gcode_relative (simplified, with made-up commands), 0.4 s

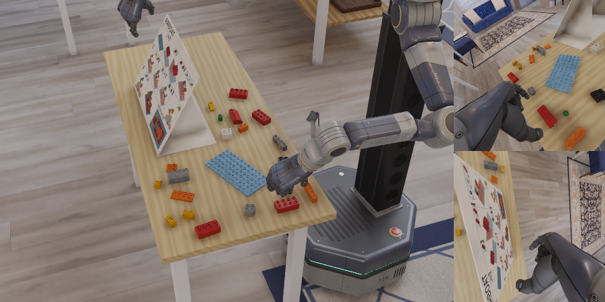R 648 -355 330, -32 -50 -80, 77 36 -53, 48, tips 15 4 124, 15 90 125, 6 44 74, -10 40 66, -21 39 60. L 480 273 111, -22 -19 -96, -92 36 14, 47, tips 15 -4 125, 15 -89 126, 6 -44 74, -10 -40 66, -22 -39 60. Base. Camera 1022 1133 1111, -30 -69 -66, -91 41 -2

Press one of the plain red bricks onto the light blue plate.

T1 G91 G1 X0.7 Y0.6 Z0.1 A0.0 B0.0 C0.0 S47.5
T2 G91 G1 X0.4 Y0.1 Z0.0 A0.2 B0.1 C0.0 S47.1
M100 (base) 73.8 65.3 -2.3
